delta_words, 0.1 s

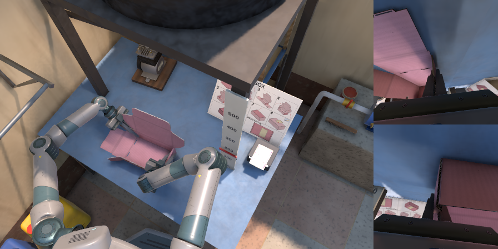R -176 1507 571, 36 59 72, -89 -1 45, 10. L -369 1519 700, 62 70 -36, 50 0 86, 3. Base. Camera 1548, -6 89 44, 100 7 0

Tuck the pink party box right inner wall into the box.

R right 1 down 9 away 3 cw 1 close 3 L down 6 near 3 cw 1 tipleft 1 close 3 B500500500
